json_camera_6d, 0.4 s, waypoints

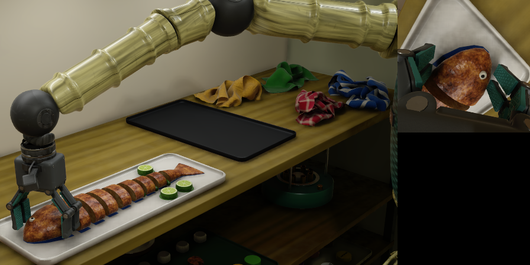R -298 181 1271, 1 93 36, -95 -11 30, 96. Base. Camera 656, 0 -93 -36
{"arm": {"position": [-0.298, 0.181, 1.271], "rotation": [-0.314, 0.339, -0.887, -0.949, -0.107, 0.295], "gripper": 0.096}, "base": [0.000, 0.000, 0.000]}

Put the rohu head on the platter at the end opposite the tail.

{"arm": {"position": [-0.298, 0.179, 1.270], "rotation": [-0.314, 0.340, -0.887, -0.950, -0.109, 0.294], "gripper": 0.108}, "base": [0.000, 0.000, 0.000]}
